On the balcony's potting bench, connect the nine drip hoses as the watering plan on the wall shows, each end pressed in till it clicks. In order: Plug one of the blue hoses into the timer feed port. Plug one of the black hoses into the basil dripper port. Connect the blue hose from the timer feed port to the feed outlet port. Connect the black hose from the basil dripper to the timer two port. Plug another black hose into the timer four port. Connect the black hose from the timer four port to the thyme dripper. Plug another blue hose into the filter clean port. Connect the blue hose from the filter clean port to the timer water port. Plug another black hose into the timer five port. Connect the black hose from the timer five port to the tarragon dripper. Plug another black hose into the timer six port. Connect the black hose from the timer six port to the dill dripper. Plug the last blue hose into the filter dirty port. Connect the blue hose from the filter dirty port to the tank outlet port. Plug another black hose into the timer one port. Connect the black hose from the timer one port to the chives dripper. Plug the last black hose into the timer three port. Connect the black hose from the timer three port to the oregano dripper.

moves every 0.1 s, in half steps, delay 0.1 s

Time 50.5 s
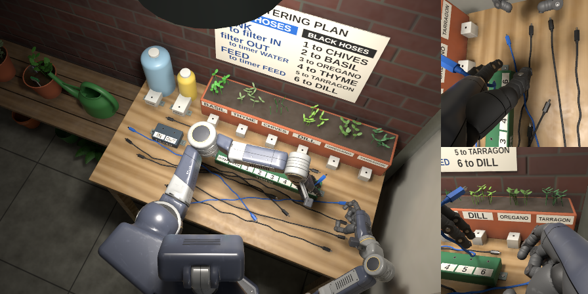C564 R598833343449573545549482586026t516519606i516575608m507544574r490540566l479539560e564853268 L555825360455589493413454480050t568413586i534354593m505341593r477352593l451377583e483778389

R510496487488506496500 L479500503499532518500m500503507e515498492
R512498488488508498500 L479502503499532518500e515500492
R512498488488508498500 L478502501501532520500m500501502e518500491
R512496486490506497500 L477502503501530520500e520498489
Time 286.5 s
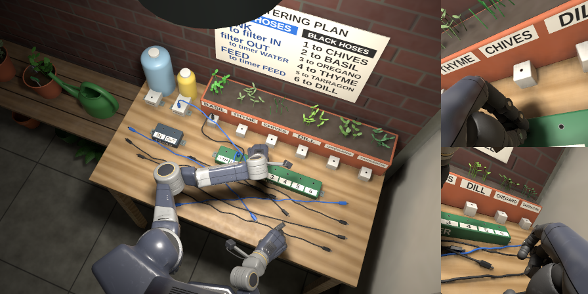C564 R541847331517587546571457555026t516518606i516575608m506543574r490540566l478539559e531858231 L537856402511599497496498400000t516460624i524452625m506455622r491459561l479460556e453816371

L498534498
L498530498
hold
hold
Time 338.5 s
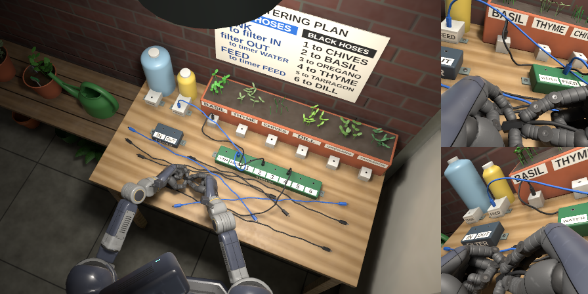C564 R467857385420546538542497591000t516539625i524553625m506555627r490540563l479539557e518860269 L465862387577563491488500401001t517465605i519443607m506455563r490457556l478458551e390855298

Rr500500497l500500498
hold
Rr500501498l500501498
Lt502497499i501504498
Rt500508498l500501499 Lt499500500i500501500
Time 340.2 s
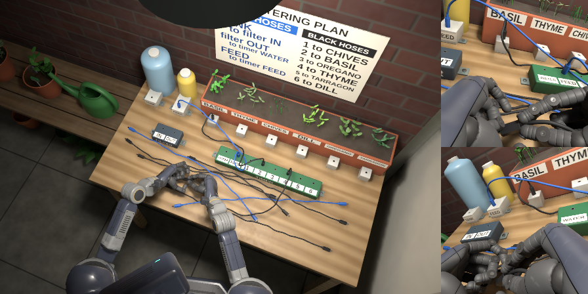C564 R467857385420546538542496591000t515541625i524553626m507555627r490542559l478541554e518860269 L465862387577563490487500401027t516482606i516425607m506456576r490460565l478460558e390855299

R500492500500500500500 L473486502l501500501
R502492502 L467480503
R510480512497500493500t500506498r500500501 L467470503m501501497l501501501
R522460526494500487500 L473460504500500502500
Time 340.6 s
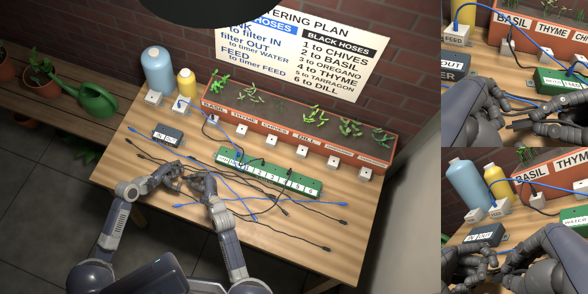C564 R467856385420547538541497591000t515541625i524553626m507553626r490542559l478541554e519860270 L459859388577563490487500401026t516481607i516425607m506456578r490460566l479460559e388854298

R532442539491500480500 L483454504m500501497
R539430550488498474500l501500501 L494448501500502502500
R542422555486498472500 L498444500501502504500m500500499
R542420557486498472500 L498444500501502504500e474474537
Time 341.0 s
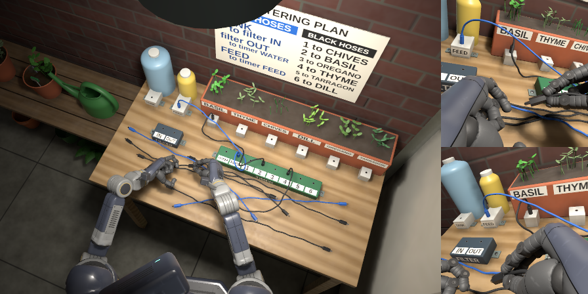C564 R475843395429562533540496592000t515541625i524553626m507553626r490542560l478541555e522857288 L455848389576564490486500401026t516481607i516425607m506457575r490460566l479461560e384852303

R540420557486498472500 L496446499501502504500
R542420555486500472500 L494444501501504506500
R542420555488500472500 L491446503502506510500
R540420557488498472500e520400594 L489452504504506515500
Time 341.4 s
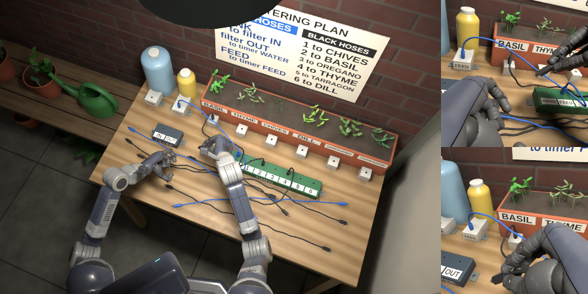C564 R484826408445579525539498592000t515541625i524553626m507553626r490542561l479541555e527843315 L454836389572568489484500401026t516481607i516425607m506457574r490460566l479461560e379846311

R540420557486498472500 L487462506504508515500
R544420555486500472500 L487474506504508515500
R540420555488500472500 L489486506504508515500
R540420555488500472500 L489492506502506514500
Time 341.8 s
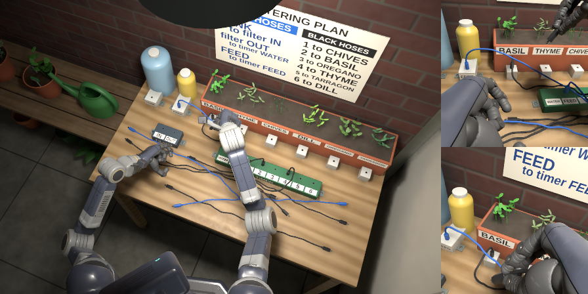C564 R495808423465593514537499593000t515541625i524553626m507553626r490542561l479541555e529813337 L450830391562578486478501403026t516481607i516425607m506457574r490460566l479461560e374836321

R535428550490498474500 L491496505502506512500
R530442539493500481500m499496498 L494498501503504509500
R521462523496500487500 L496498499501502504500
hold
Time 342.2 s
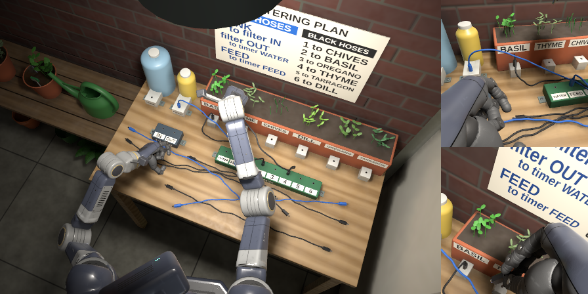C564 R501796431479597508537501593000t515541625i524553626m506552626r490542561l479541555e525794342 L449829392556582486475500403026t516481607i516425607m506457574r490460566l479461560e373833324

hold
R502500498
hold
hold
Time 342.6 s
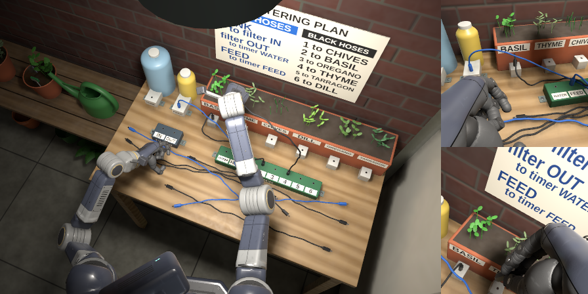C564 R502795432480598508536500593000t515542624i524552626m506550625r490542561l479541555e525791343 L448829392556582485475500403026t516481607i516425607m506457574r490460566l479461560e373833324

hold
B504502500
B513508499
B525516497
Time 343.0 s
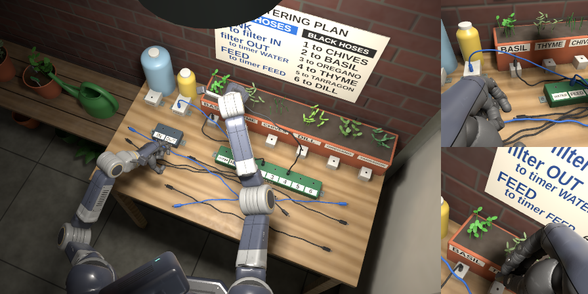C564 R502794433480598508537500593000t515542624i524552626m506550625r490542561l479541555e524791345 L448829394556582486475500403026t516481607i516425607m506457574r490460566l479461560e372833327

B535523496
B542527496
B543527496
B539525496
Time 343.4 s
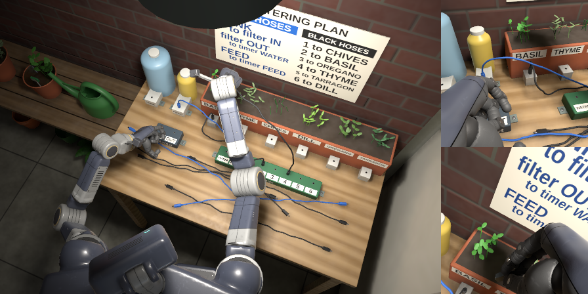C564 R495796451480598508537500593000t515542624i524552626m506550625r490542561l479541555e518791358 L441830412556582485474500404026t516481607i516425607m506457574r490460566l479461560e366833341

B532520497
B521513498
B509505499
hold
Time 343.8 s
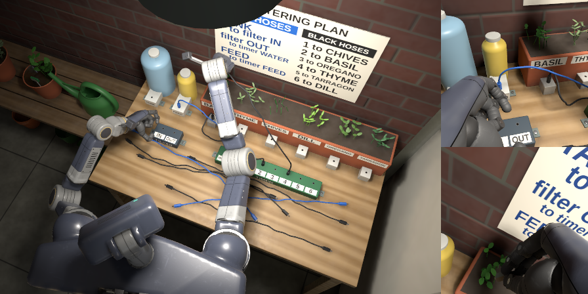C564 R491796464481598508538500592000t515542624i524552626m506550625r490542561l479541555e512791373 L436830425556581484473500404026t516481607i516425607m506457574r490460566l479461560e359833358

hold
hold
hold
hold
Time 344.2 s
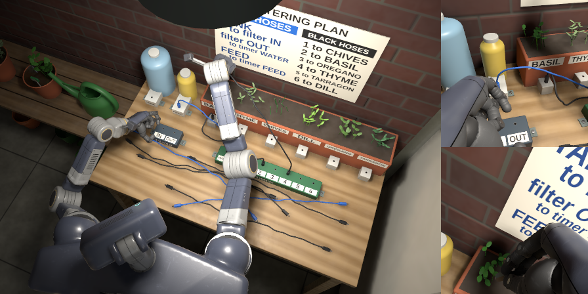C564 R491795462480598509538500592000t515542624i524552626m506550625r490542561l479541555e512791373 L437829423555582484473500404026t516481607i516425607m506457574r490460566l479461560e359833357

hold
hold
hold
hold
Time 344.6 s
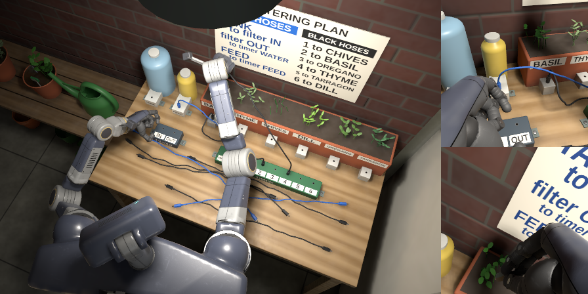C564 R491795463481598508538500592000t515542624i524552626m506550625r490542561l479541555e512791373 L437829424556582484473500404026t516481607i516425607m506457574r490460566l479461560e359833358

hold
hold
R509496481500512500500 L496502497503498496500
R520494463500524500500 L491506495507496495500
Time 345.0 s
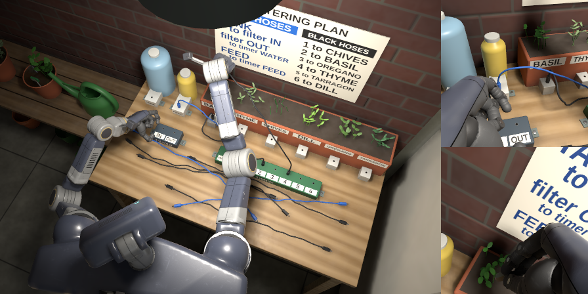C564 R491795462481598508539500592000t515542624i524552626m506550625r490542561l479541555e512791373 L437829424556582484473500404026t516481607i516425607m506457574r490460566l479461560e359833358

R526492451502530502500 L489508492509492493500
R530494448502534502500 L491510493512490490500
R532500452500536502500 L497512495512490488500
R529504458498536502500 L505512497512492490500
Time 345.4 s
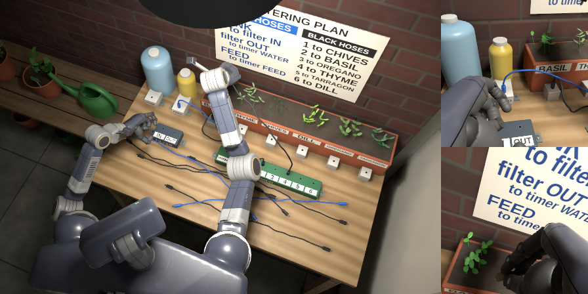C564 R497794453482597514560499580000t515542624i524552626m506550625r490542561l479541555e516797372 L435831424562578494479509403026t516481607i516425607m506457574r490460566l479461560e360839350

R529512466498538502500 L514514498512492490500
R529518472500538502500 L522514499512490490500
R528524476500536500500 L532514501512490488500
R527528482500536500500 L542514500514490488500
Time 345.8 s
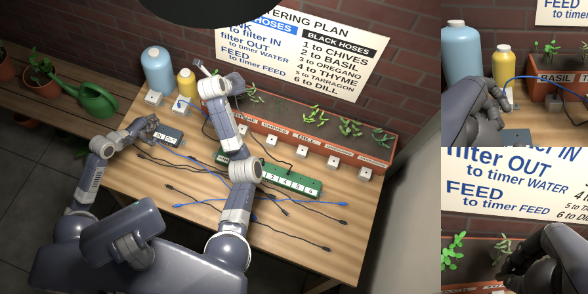C564 R504797446485597519581501559000t515542624i524552626m506550625r490542561l479541555e517801371 L438834425568573506487519403026t516481607i516425607m506457574r490460566l479461560e365847342

R526534488500536502500 L550512502512490490500
R526536492500536502500 L554512502509490491500
R527540494498536502500 L552514504511492492500
R525540494500536502500 L552514502511492492500
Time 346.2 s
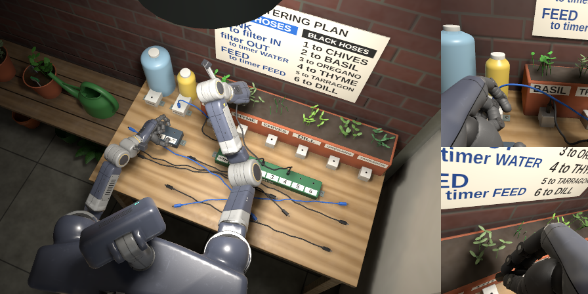C564 R510805444490597522594502535000t515542624i524552626m506550625r490542561l479541555e516805370 L450837426573567517496528404026t516481607i516425607m506457574r490460566l479461560e374853337

R525544494500536500500 L552514502509492491500
R525550494500536500500e501512496 L552514502507492491500
R523566493500534502500e499522492 L552516502507494491500
R521584493500530502500 L552516502509494493500
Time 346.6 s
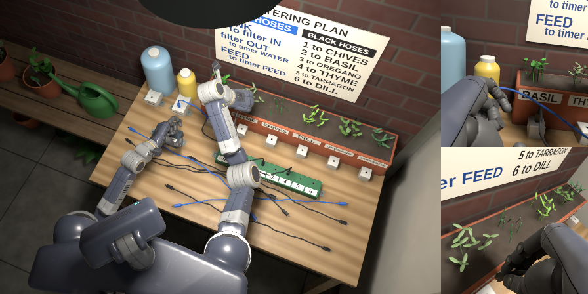C564 R515816444495597524600503507000t515542624i524552626m506550625r490542561l479541555e516808369 L461841428576560525503535406026t516481607i516425607m506457574r490460566l479461560e381856334

R513594496500518500500 L552518502509494493500
R505594497 L550518502507494493500
R499586496 L544516501505494495500
R499576496 L538514500505494495500
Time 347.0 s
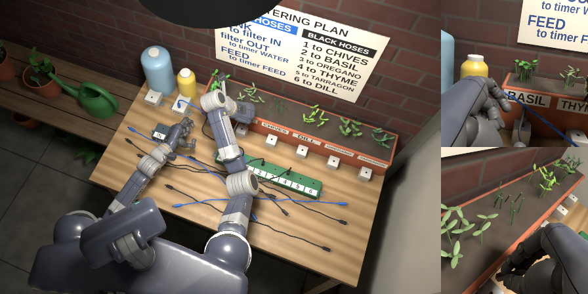C564 R518839443498597524600503496000t515542624i524552626m506550625r490542561l479541555e514821364 L474845429577555532509540409026t516481607i516425607m506457574r490460566l479461560e389857333

R500562498 L531510499505496495500
R500548498 L522508499
R498524498 L510504500
R498506498
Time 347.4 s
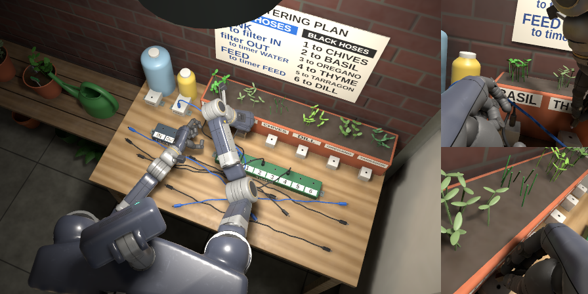C564 R518850443498597524600503496000t515542624i524552626m506550625r490542561l479541555e514825361 L479847429578552535512542410026t516481607i516425607m506457574r490460566l479461560e392857333

hold
hold
L498500498502500500500
hold
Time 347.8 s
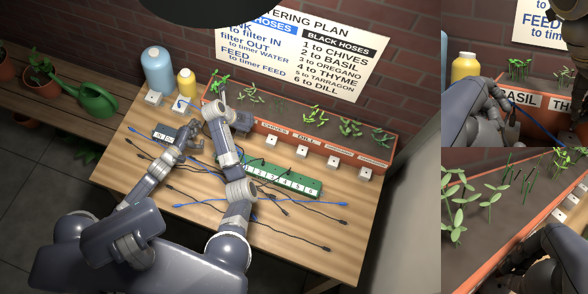C564 R518850443498597524600503496000t515542624i524552626m506550625r490542561l479541555e514826361 L479847429578552535512542410026t516481607i516425607m506457574r490460566l479461560e392857333

hold
L500498498
hold
hold
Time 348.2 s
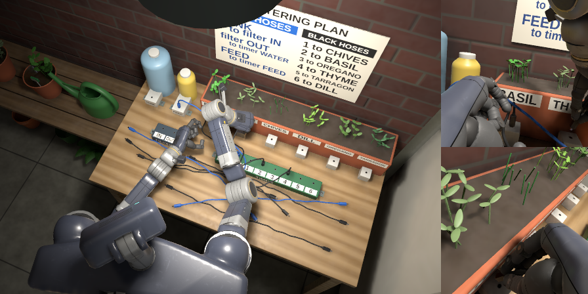C564 R518850443498597524600503496000t515542624i524552626m506550625r490542561l479541555e514826361 L479847429578552535512543410026t516481607i516425607m506457574r490460566l479461560e392857333

R497502493496502501500
R495506491492502501500
R493508493492500501500t501504499
R495510493492498501500
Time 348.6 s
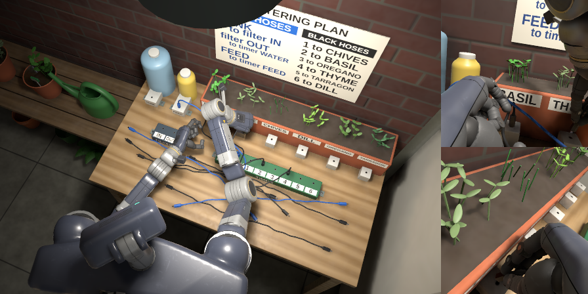C564 R517851442498598520600503495000t515542624i524552626m506550625r490542561l479541555e513825361 L479847429578552535512543410026t516481607i516425607m506457574r490460566l479461560e392857333

R496510497r500499501
R500510502m501500500l500499501
R501508506
R501506508t500503499
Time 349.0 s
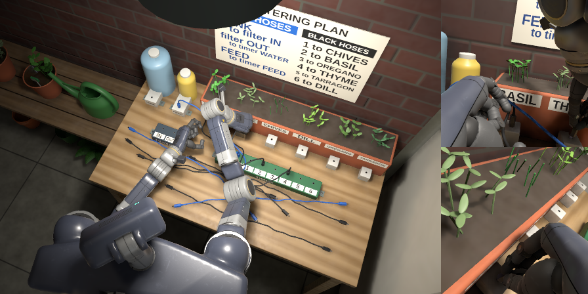C564 R517853442497598518600503496000t515542624i524552626m506549624r490541561l478540556e512824362 L479847429578552535512543410026t516481607i516425607m506457574r490460566l479461560e392857333

R501508506m500501501
hold
hold
hold
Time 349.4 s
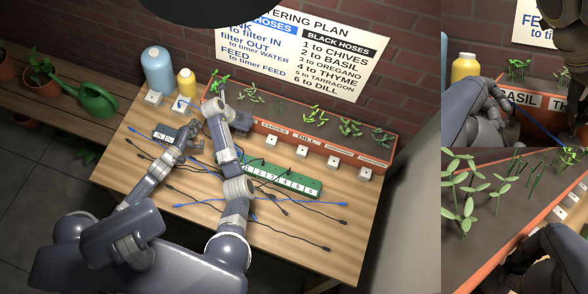C564 R517853444497598518600503496000t515542624i524552626m506548623r490541562l478540556e512823363 L479847429578552535512543410026t516481607i516425607m506457574r490460566l479461560e392857333

hold
hold
hold
hold
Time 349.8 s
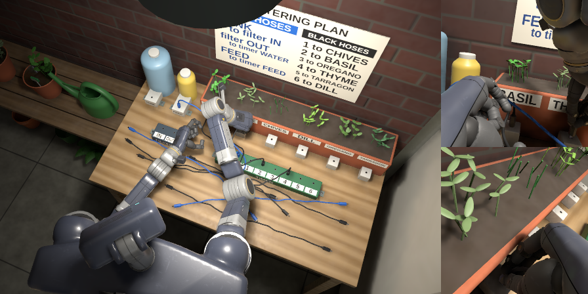C564 R517853444497598518600503496000t515542624i524552626m506548623r490541562l478540556e512823363 L479847429578552535512543410026t516481607i516425607m506457574r490460566l479461560e392857333

R496510499
R492516499t500504499m500502501
R494522497
R499528496r500500499l501500499
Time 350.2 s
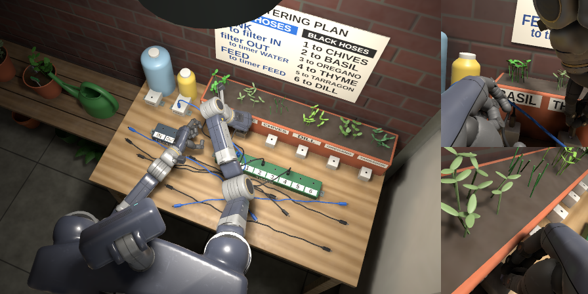C564 R516854444497598518600503496000t515542624i524551625m506546622r490541562l478540556e511823363 L479847429578552535512543410026t516481607i516425607m506457574r490460566l479461560e392857333

R503532496
R505534497
R505534497498502502500
Rl500501500
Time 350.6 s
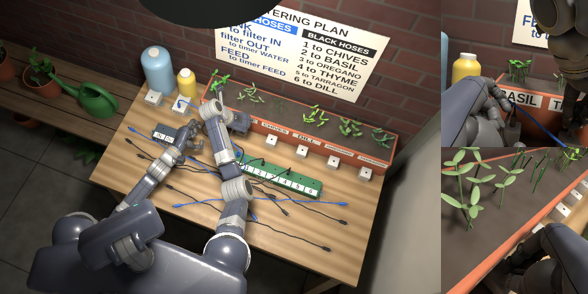C564 R515856444498598519600503497000t517541625i524550625m505543620r490541561l479540555e511824362 L479847429578552535512543410026t516481607i516425607m506457574r490460566l479461560e392857333

hold
hold
hold
hold
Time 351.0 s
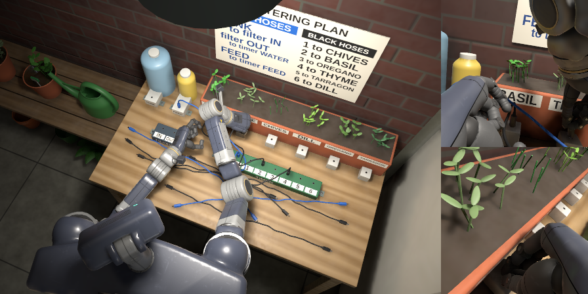C564 R515856444497598519600503496000t517541625i523550625m505543620r490541561l478540555e511824362 L479847429578552535512543410026t516481607i516425607m506457574r490460566l479461560e392857333

hold
hold
hold
hold
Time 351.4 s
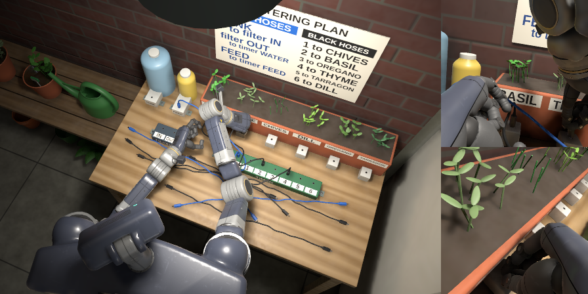C564 R515856444497598519600503496000t517541625i523550625m505543620r490541561l478540555e511824362 L479847429578552535512543410026t516481607i516425607m506457574r490460566l479461560e392857333

hold
R505516497
R503504496
R500496498e505492505
R500492498
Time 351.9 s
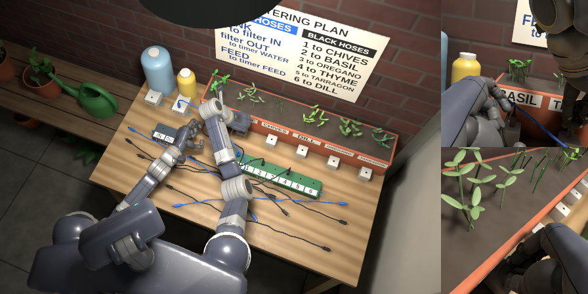C564 R515855444497598518600504496000t517542625i524551625m505544621r490541561l478540555e510824363 L479847429578552535512543410026t516481607i516425607m506457574r490460566l479461560e392857333

R503492496
hold
hold
R498496498
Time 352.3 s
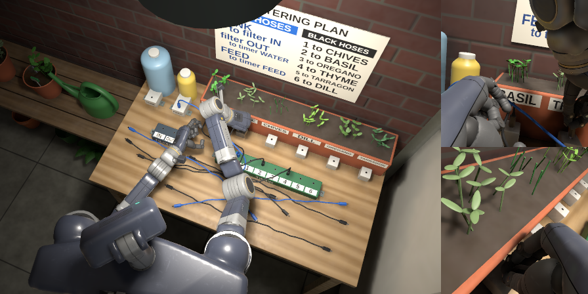C564 R515855444497598518600504495000t517544624i524553626m506546622r490541561l478540555e511823363 L479847430578552535512543410026t516481607i516425607m506457574r490460566l479461560e392858333

hold
hold
hold
hold
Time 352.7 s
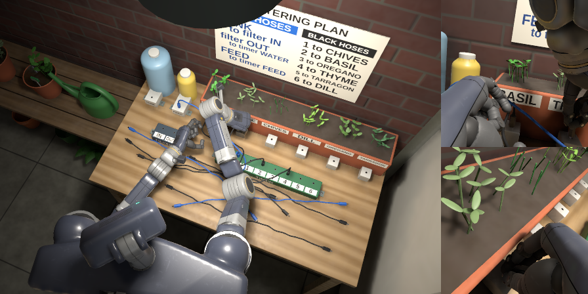C564 R515854444497598518600504495000t517545624i524553626m506547623r490541561l478540555e511823363 L479847429578552535512543410026t516481607i516425607m506457574r490460566l479461560e392858333

hold
hold
R502502498
R502506498
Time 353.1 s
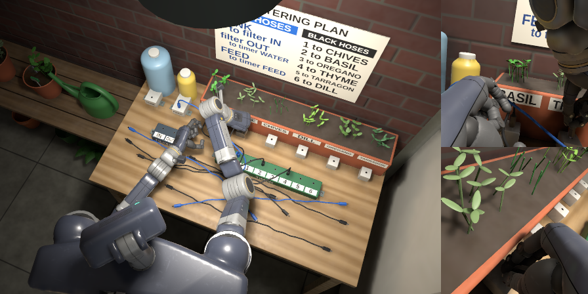C564 R515854444497598518600504496000t517545624i524553626m506547623r490541561l478540555e511823363 L479847429578552535512543410026t516481607i516425607m506457574r490460566l479461560e392858333

R505508497t499501499
R507510497r500500501
R506510499l500499501
hold
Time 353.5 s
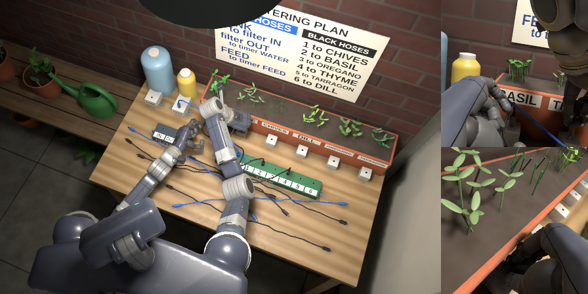C564 R516855444497598518600504496000t517544624i524552626m505545622r490541561l478540555e512823363 L479847429578552535512543410026t516481607i516425607m506457574r490460566l479461560e392858333

R503510496
hold
hold
R503514494
